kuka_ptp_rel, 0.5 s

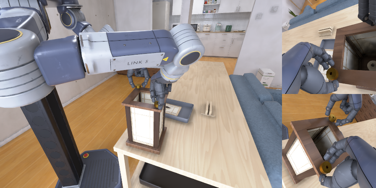R joints 64 77 -87 76 114 -86 -85, 459 -290 253, 0 0 -100, -9 100 0, 32, tips 15 23 124, 24 70 125, 6 70 125, -10 40 66, -21 40 59. L joints -22 46 -53 91 0 -111 74, 405 -122 251, 0 0 -100, -100 -10 0, 32, tips 15 -24 124, 24 -70 126, 6 -70 125, -10 -41 66, -21 -39 59. Torso joints 707. Base. Camera 362 -698 512, 8 88 -47, 99 -11 -3

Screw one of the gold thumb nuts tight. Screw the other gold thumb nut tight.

R: PTP_REL {A1 0.15, A2 -0.06, A3 0.04, A4 0.07, A5 -0.01, A6 0.18, A7 0.37}
R: GRIP(17.6)
R: SET_thumb({thumb_x 0.7, thumb_y 8.3, thumb_z 0.0})
R: SET_index({index_x 0.0, index_y -7.9, index_z 0.1})
R: SET_middle({middle_x 0.0, middle_y -8.7, middle_z 0.1})
L: PTP_REL {A1 0.13, A2 0.02, A3 -0.02, A4 0.10, A5 0.17, A6 0.19, A7 -0.47}
L: GRIP(19.3)
L: SET_thumb({thumb_x 0.1, thumb_y -2.8, thumb_z -0.9})
L: SET_index({index_x 0.1, index_y 10.9, index_z 0.1})
L: SET_middle({middle_x 0.0, middle_y 8.7, middle_z 0.1})
